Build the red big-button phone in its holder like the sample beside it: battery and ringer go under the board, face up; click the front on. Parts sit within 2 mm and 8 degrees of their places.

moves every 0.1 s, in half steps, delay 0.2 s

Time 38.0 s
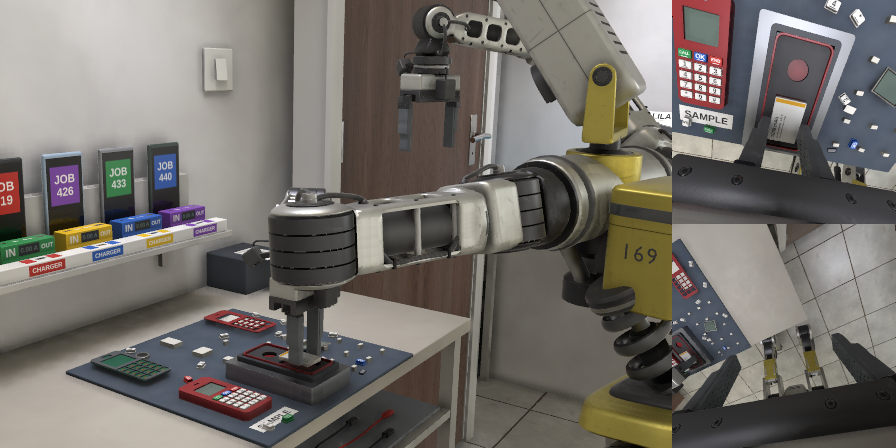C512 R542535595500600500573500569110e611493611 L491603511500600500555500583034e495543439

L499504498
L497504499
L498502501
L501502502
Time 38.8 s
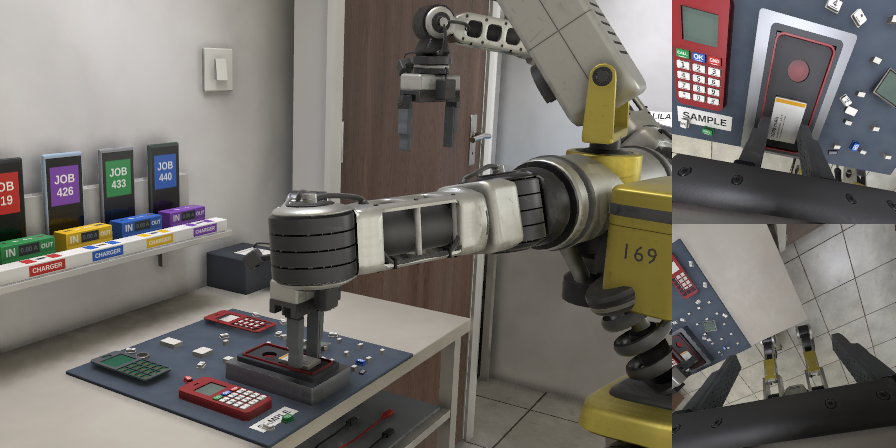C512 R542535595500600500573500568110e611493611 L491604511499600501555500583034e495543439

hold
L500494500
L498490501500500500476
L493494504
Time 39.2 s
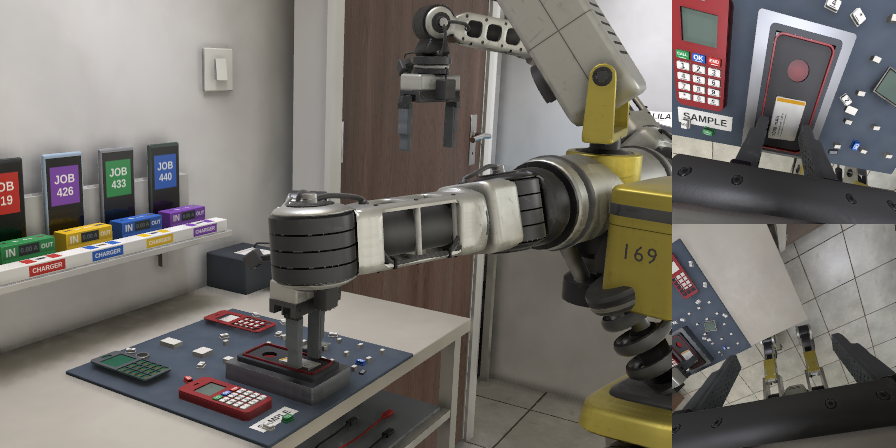C512 R542535595500600500573500568110e611493611 L491604511499600501556500583038e495543439

L487502509499500498500
L490510507
L496512502
L500512500
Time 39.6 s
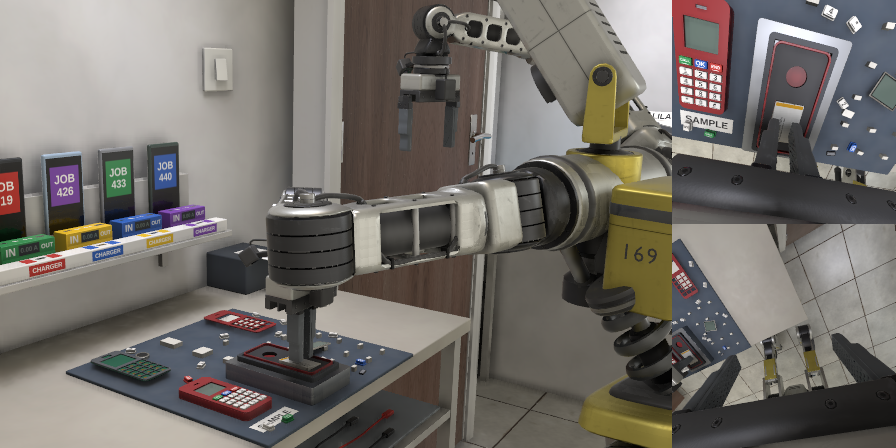C512 R542535595500600500573500568110e611493611 L489603512500600500556500583014e494544440

L500510500
L500510500
L500512500
L500516500
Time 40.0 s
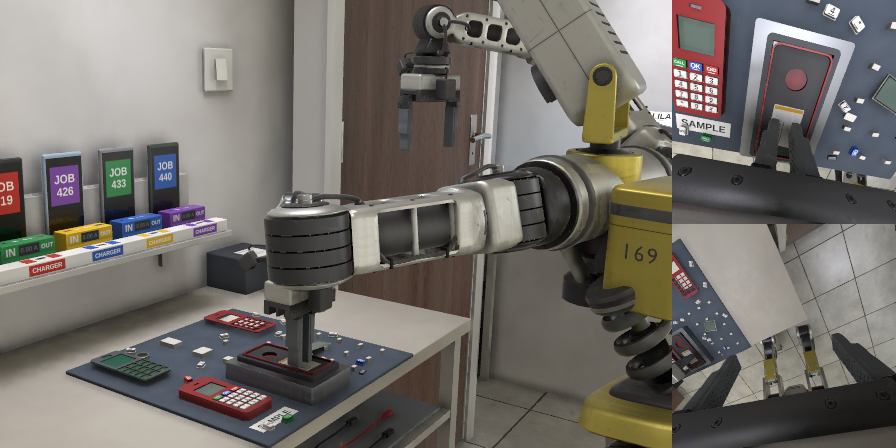C512 R542535595500600500573500569110e611493611 L489605512499600500556500583014e494544441

L500518500
hold
L499518498
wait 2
L499508498
L496496500
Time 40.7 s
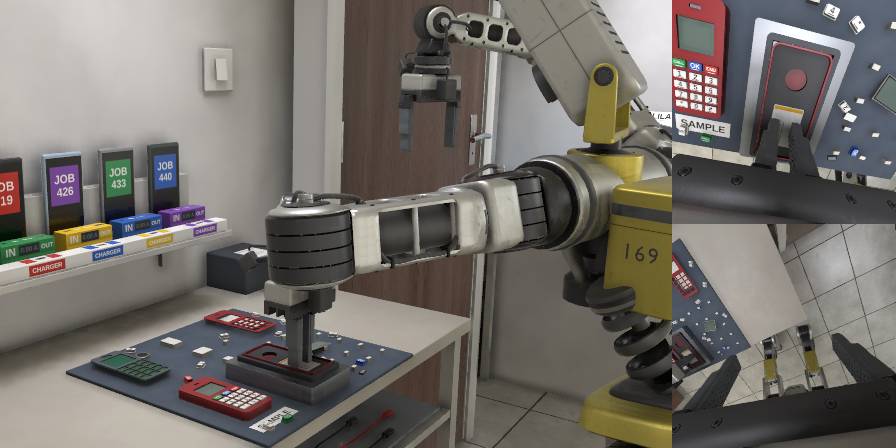C512 R542535595500600500573500568110e611493612 L489605513500600500556500583013e494544441

L480482506503508501500
L458470515503520501516
L432474525504532500500
L410482532507542501500
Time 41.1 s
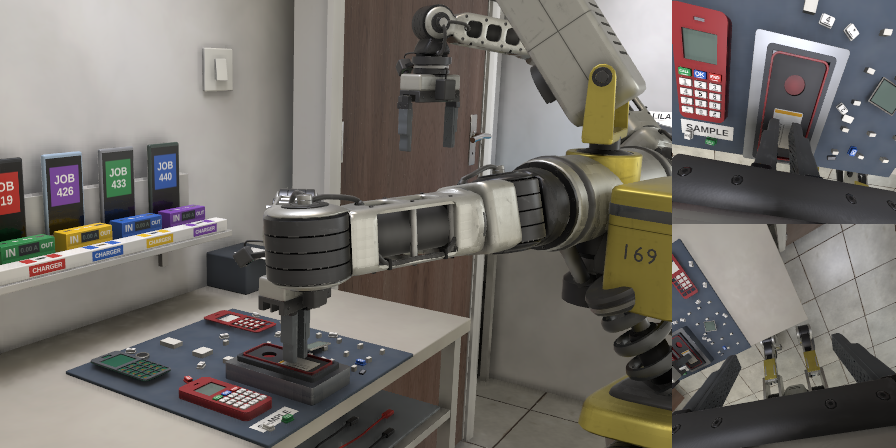C512 R542535595500600500573500568110e611493611 L486603513500600501559499580014e493544441

L394488535508550503500
L385492540509556504500
L382500542509556504500e468502560
L380506543508556507500
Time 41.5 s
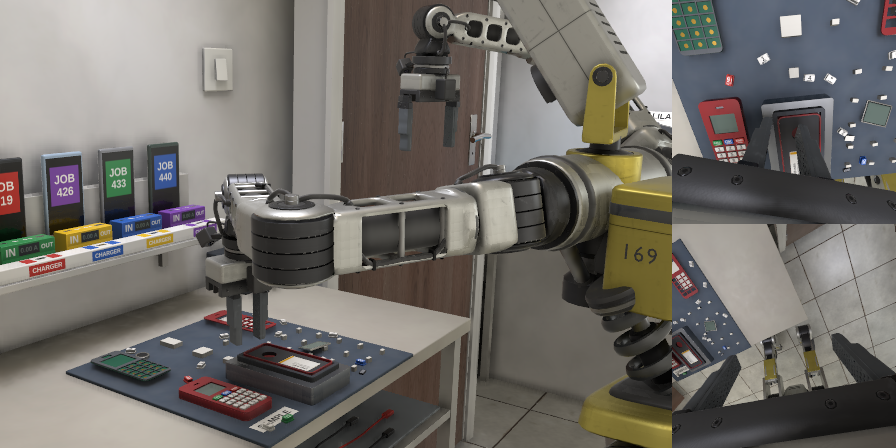C512 R542535595500600500573500569110e611493611 L469599519500600505579497561029e489545447

L380512543508556507500
L385520540508554507500
L402528533508546507500
L424532527506536508500
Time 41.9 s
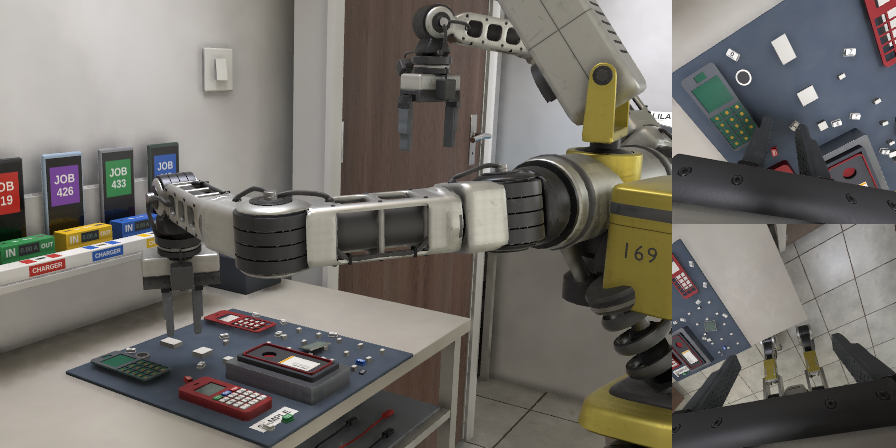C512 R542535595500600500573500568110e611493612 L441601529502599512598496519029e483547462

L450532517504524507500
L473530510502514504500
L488520504
hold
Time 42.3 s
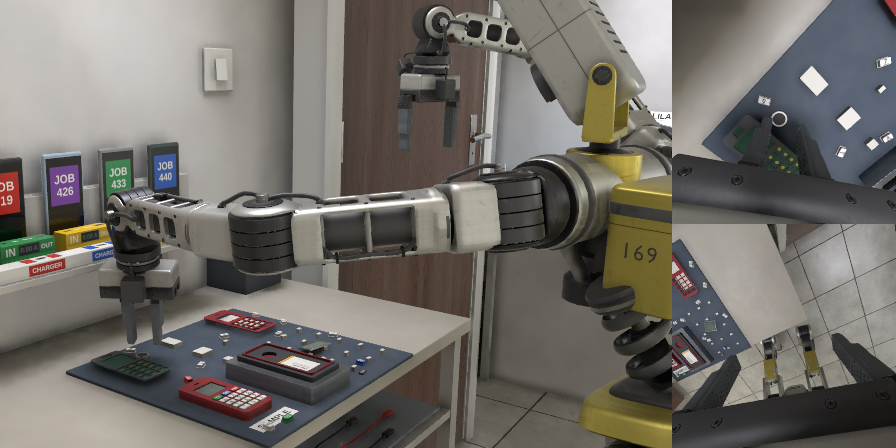C512 R542535595500600500573500568110e611493612 L427607534501599515600499496029e480550476

hold
L500500500
L500500500498500501516
L504500503491498500500
L508500503485496501500
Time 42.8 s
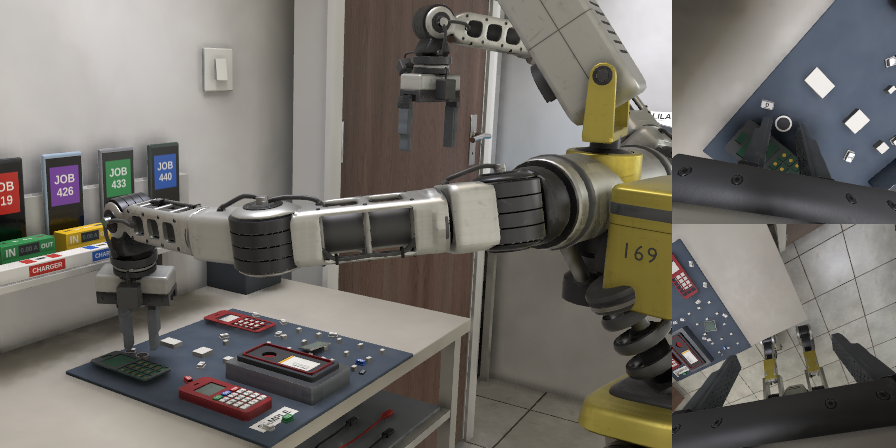C512 R542535595500600500573500568110e611493612 L426609534501599516600500494029e480551478

L509504504480496501500
L508506503480498501500
L505508502487498500500
L502510499
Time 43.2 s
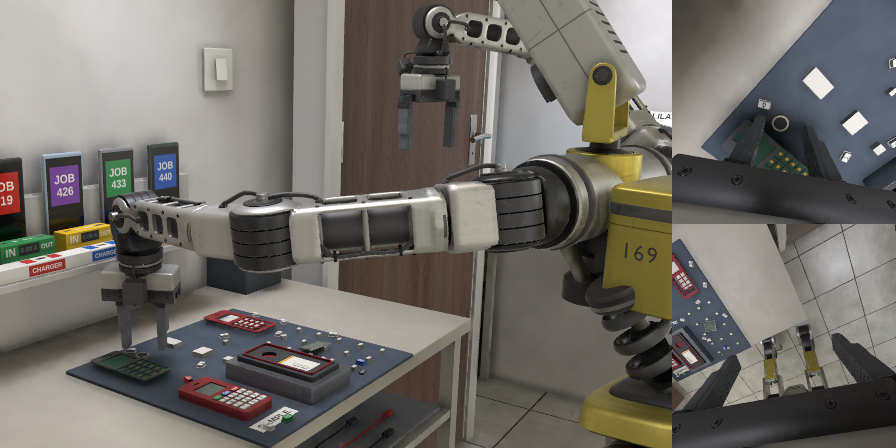C512 R542535595500600500573500568110e611493612 L427609535500600508600500496045e479550482

L500512500
L500512500
L501508502
L500506500
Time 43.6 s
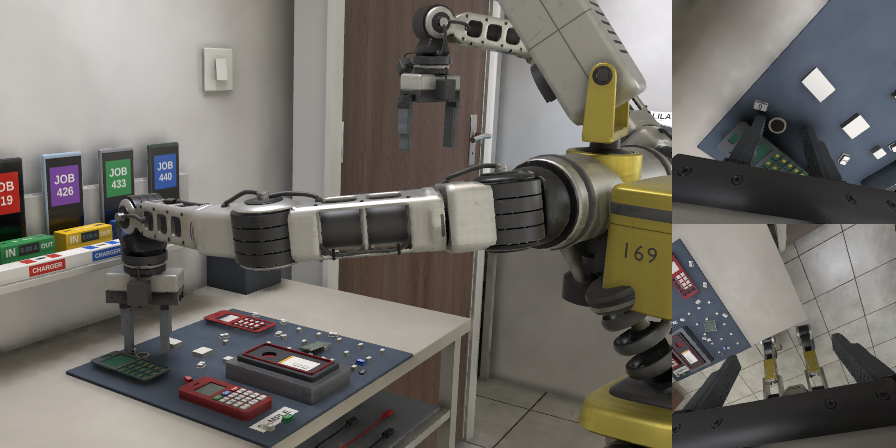C512 R542535595500600500573500569110e611493612 L428611535500600500600500497045e479551485

hold
hold
L500500500500500500474
hold
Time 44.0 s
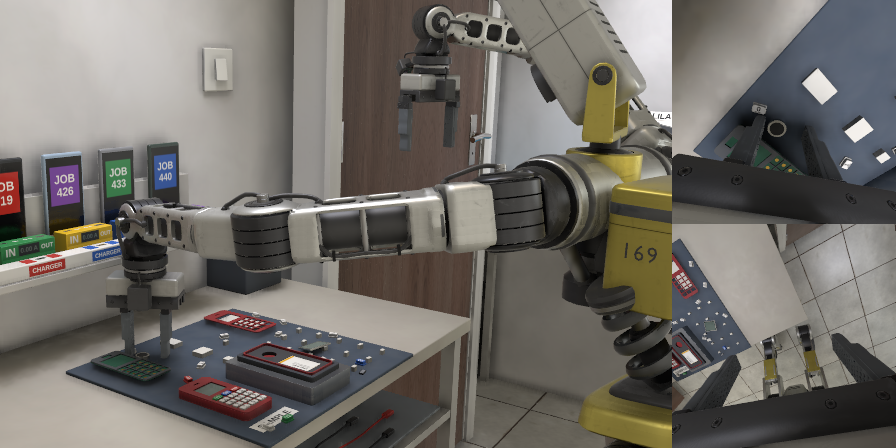C512 R542535595500600500573500569110e611493612 L428613535500600500600500497045e479552485

hold
hold
L500498500
L500494500
L502486499
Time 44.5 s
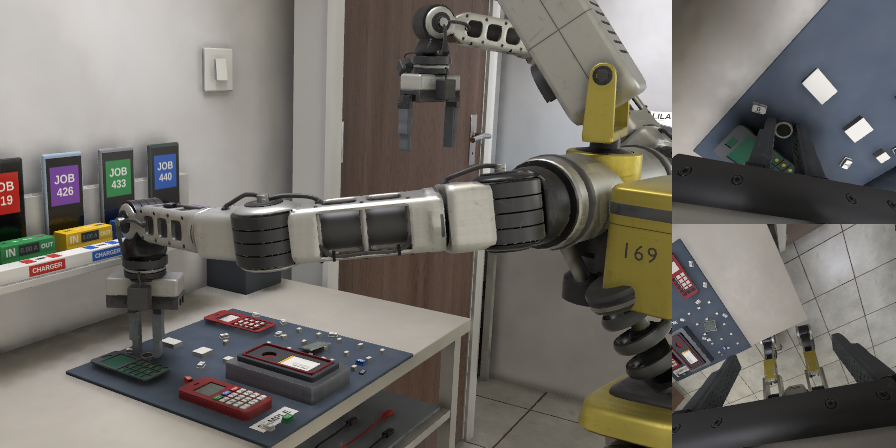C512 R542535595500600500573500568110e611493612 L428613535500600500600500497021e479552485

L508474498
L516466496
L537464489
L559466483e505480436
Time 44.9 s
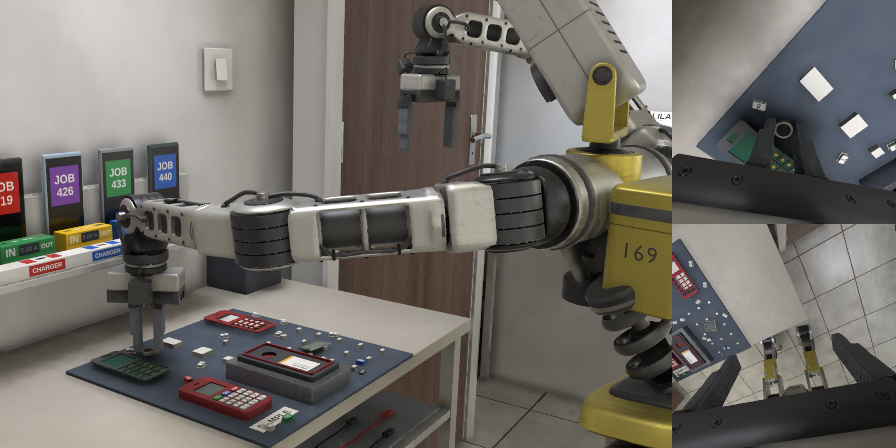C512 R542535595500600500573500568110e611493612 L429610535500600500600500497021e479550483

L578470477
L594476473
L600484472
L602492471
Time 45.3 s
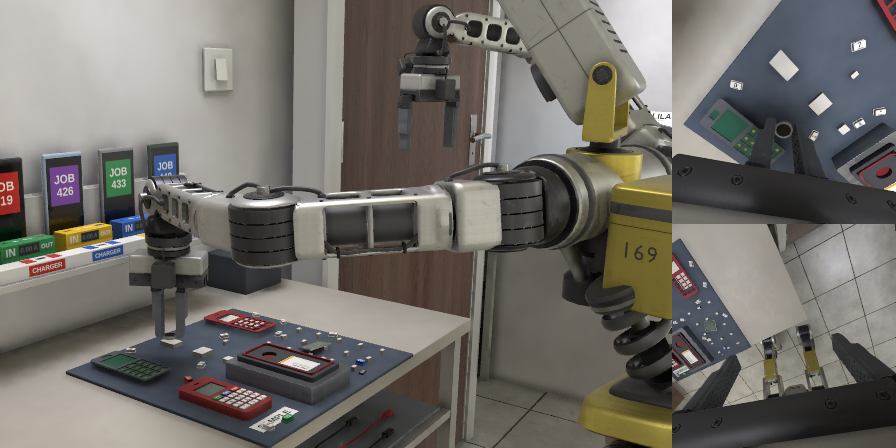C512 R542535595500600500573500569110e611492612 L440602532499600500600501497021e480547471

L600500472
L596504472
L583508477
L567512481
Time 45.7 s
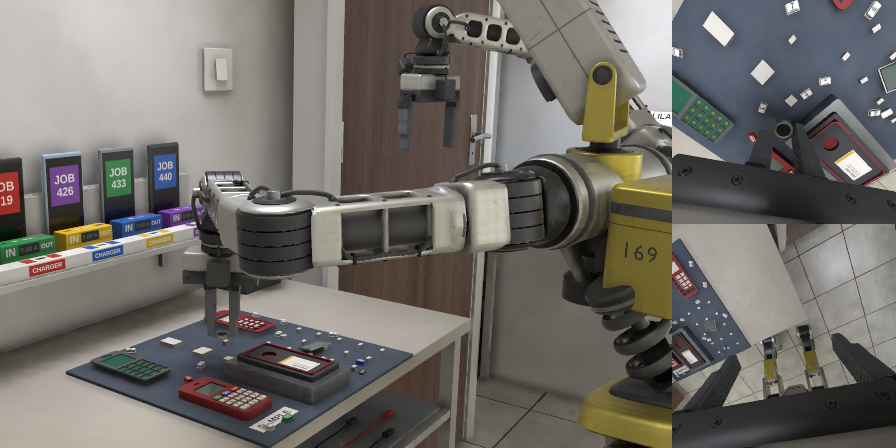C512 R542535595500600500573500568110e611492612 L461600525499600500600501497021e485546457

L544516488
L526516493
L512510498
hold
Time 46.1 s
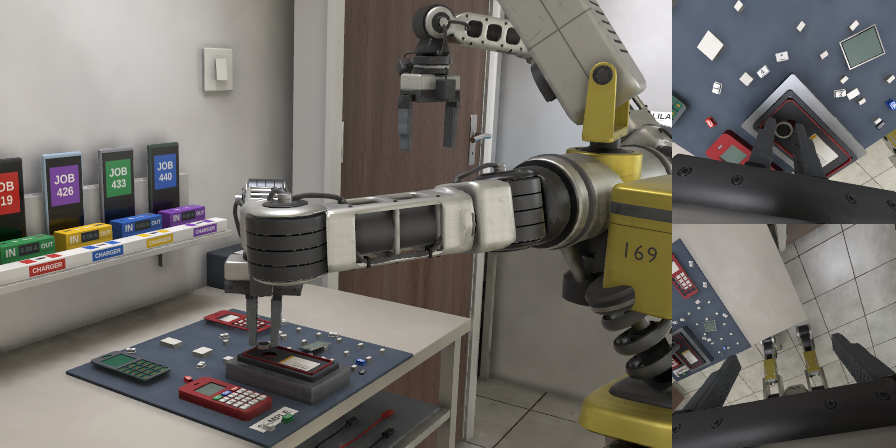C512 R542535595500600500573500568110e611492612 L476602521499600500600501497021e488545450

L500500500
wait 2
L499502498
L500502496
L499504498
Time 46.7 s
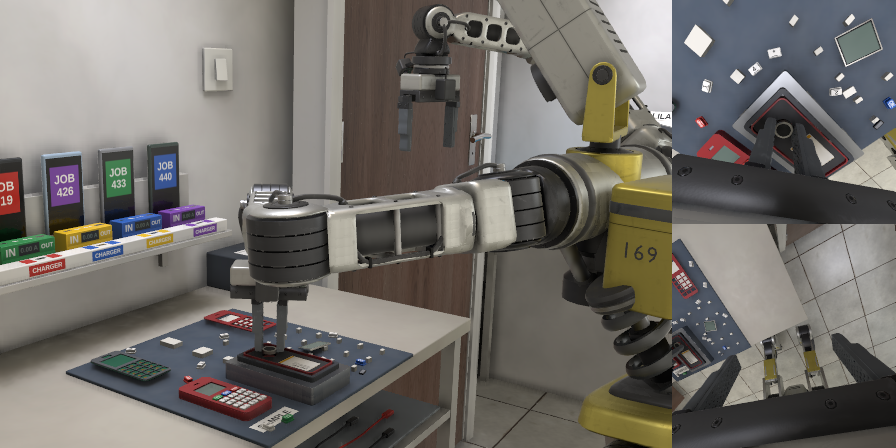C512 R542535595500600500573500568110e611492612 L477604521500600500600500497021e488546449

hold
L499504503
hold
L500504500
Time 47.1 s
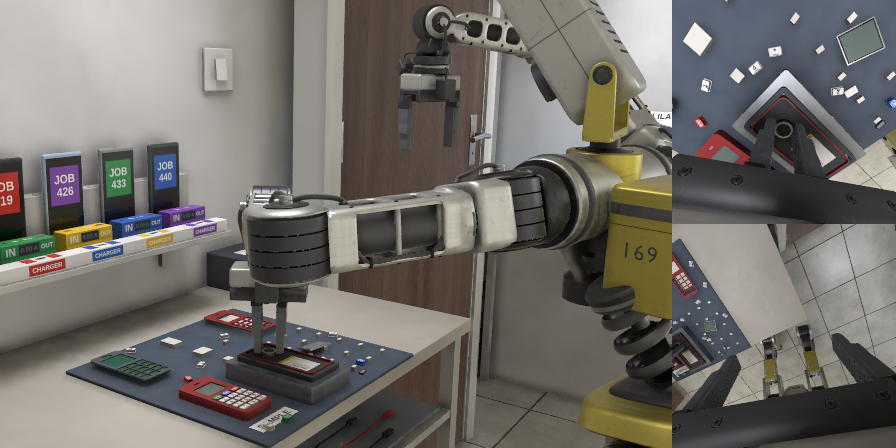C512 R542535595500600500573500568110e611492612 L477604521500600500600500497021e488546449

L500504500
L500504500
L500504500
hold
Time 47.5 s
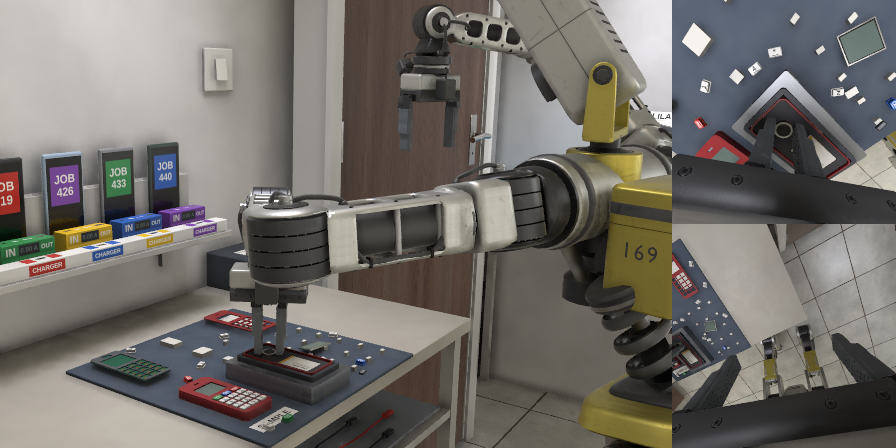C512 R542535595500600500573500568110e611492612 L477605521500600500600500497021e488546449

hold
L500500500500500500504
hold
hold
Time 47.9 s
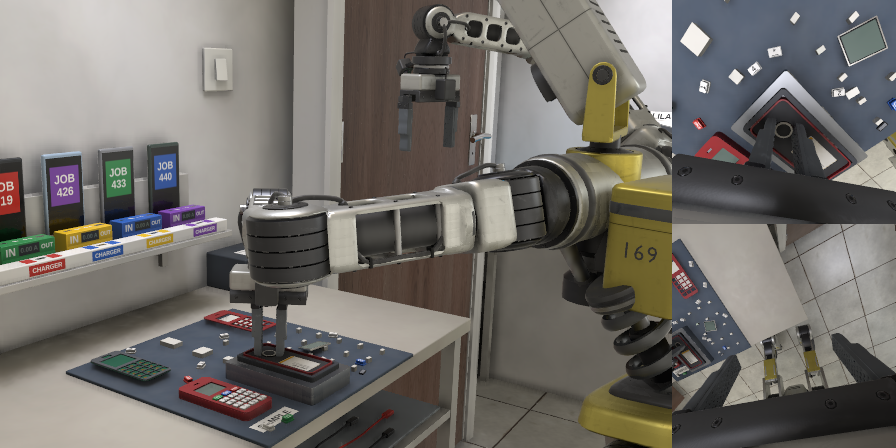C512 R542535595500600500573500568110e611492612 L477605521500600500600500497021e488546449

L500494500
L497486499500498500500
L479478500500488500500
L455476501500476500535
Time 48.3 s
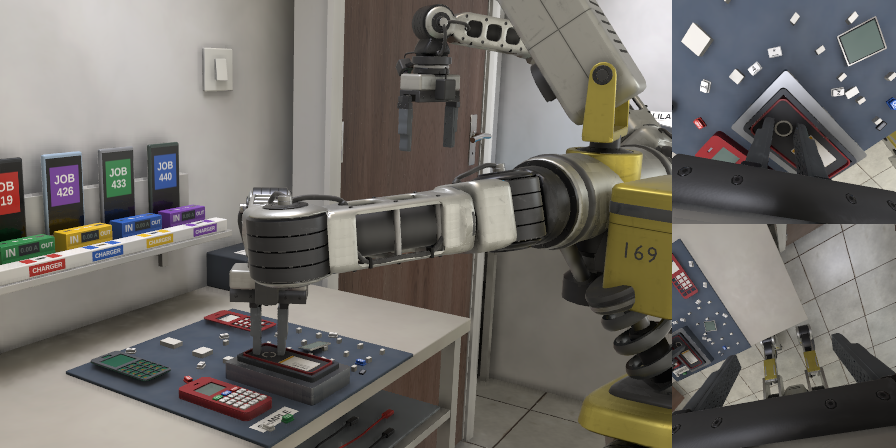C512 R542535595500600500573500568110e611492612 L477604521500600500600500497025e488546449

L427482503500460500500
L405488500500448500500
L392496501500440500500
L383500501500434500500e480500544
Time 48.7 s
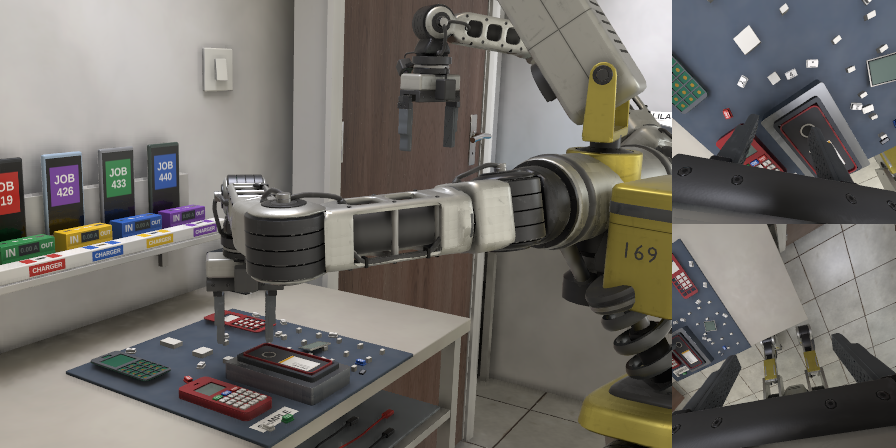C512 R542535595500600500573500568110e611492612 L465600521500600500598500519060e487546451

L380508500501432502500e477496555
L382514499499434503500e479504563
L398520500499444503500e482510564
L419526500501456502500
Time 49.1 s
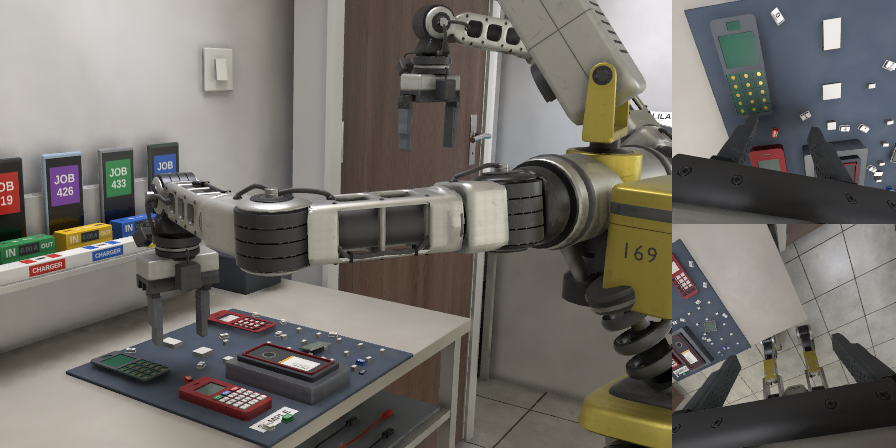C512 R542535595500600500573500568110e611493612 L441601521501600500578499563060e483546460

L447528498501470502500
L470528500499484503500
L487518500499494503500
hold
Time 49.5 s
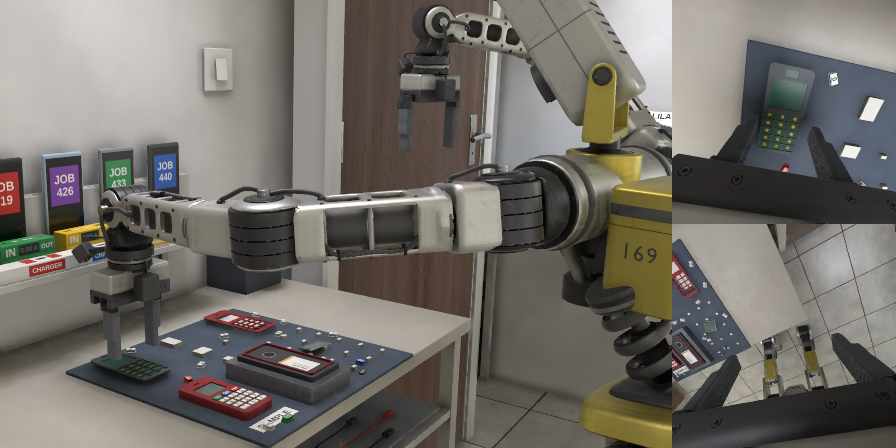C512 R542535595500600500573500568110e611493612 L426606521501600500556499583060e480548473

L500500500
L500500500500500500500
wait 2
L501506502
L501514502
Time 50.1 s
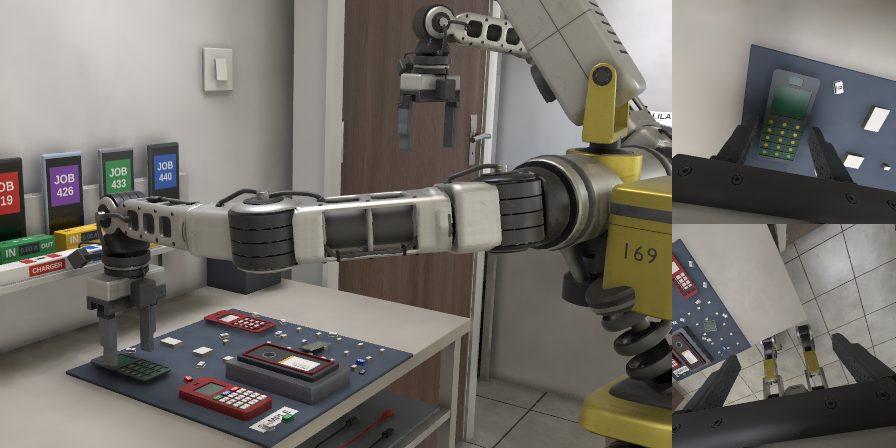C512 R542535595500600500573500569110e611493611 L425608521500600500555500583060e480549474

L501516502
L500512500
L500508500
L500506500
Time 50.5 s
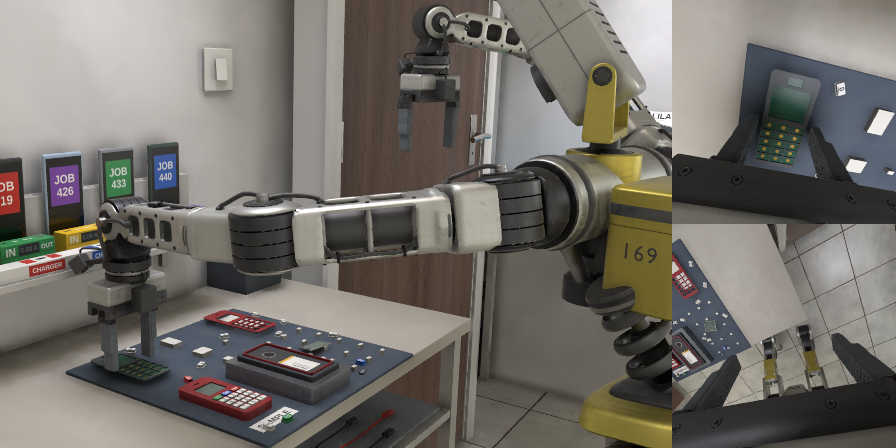C512 R542535595500600500573500569110e611493611 L425610521500600500555500583060e480550474

hold
L500502500500500500490
hold
hold
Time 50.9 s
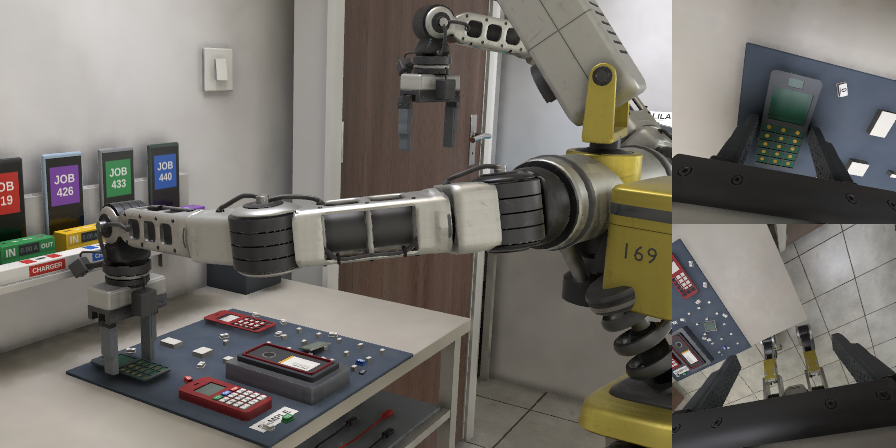C512 R542535595500600500573500569110e611493611 L425611521500600500555500583060e480550475

hold
L500500500
L500494500
L500486500
L509472500
L524464499
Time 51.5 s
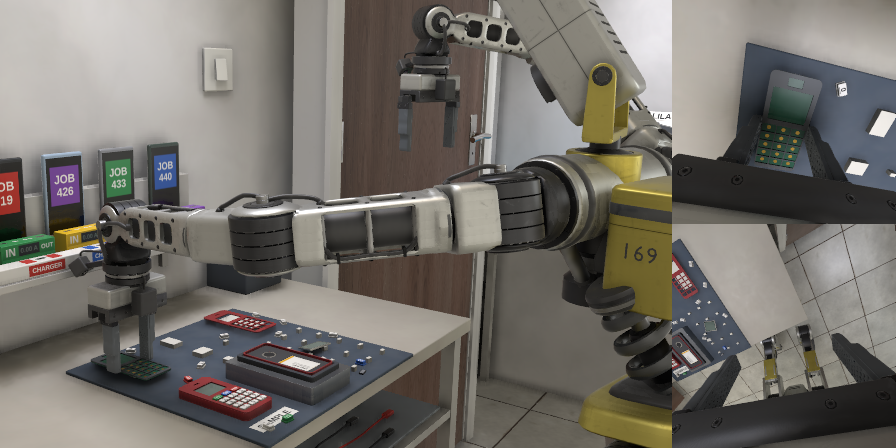C512 R542535595500600500573500568110e611493611 L425611521500600500555500583053e480550475

L549464494
L573466493
L596472490
L613478490
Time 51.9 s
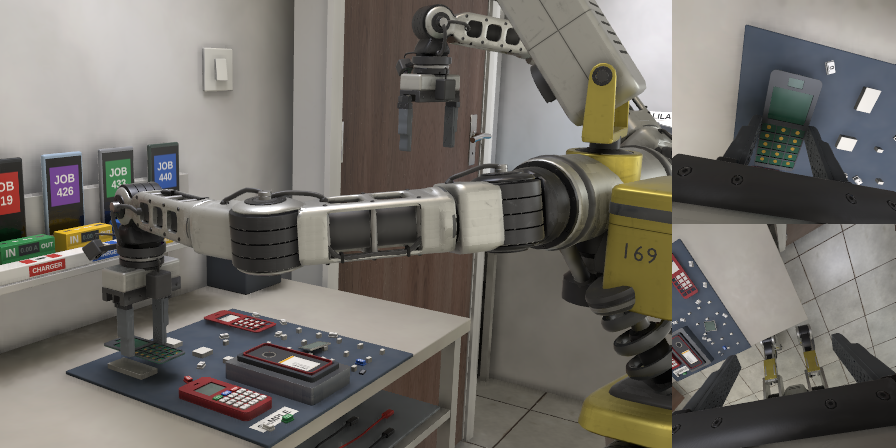C512 R542535595500600500573500568110e611493611 L432604520499600500555500583053e481548469

L621488488499500498500
L621494488
L619500489
L614504489
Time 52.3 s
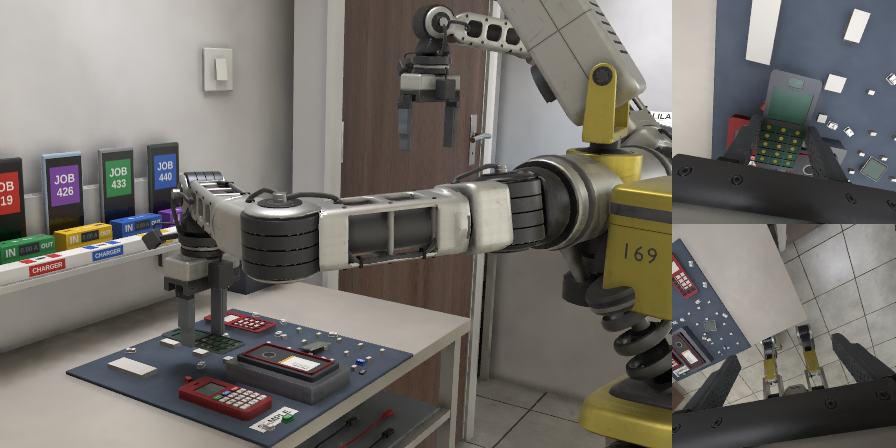C512 R542535595500600500573500568110e611493611 L456599518499600500555501583053e486546454

L599510491
L578514493
L552516495
L532516497
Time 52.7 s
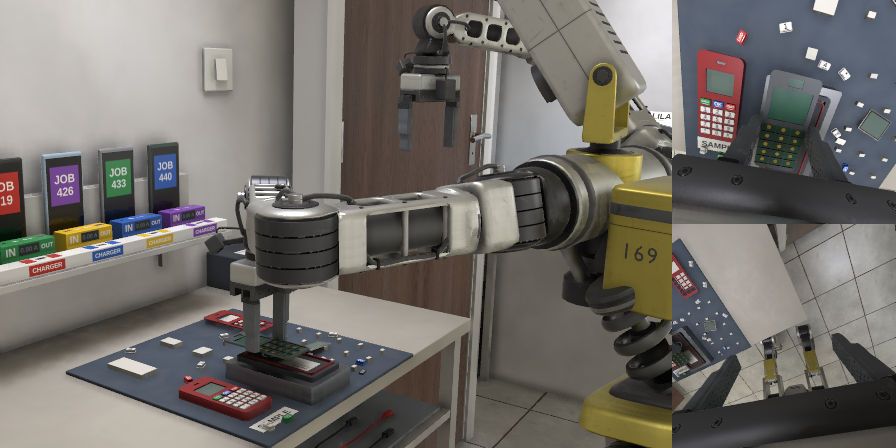C512 R542535595500600500573500568110e611493612 L478600516499600500555501583053e490545445

L515512499
hold
hold
hold
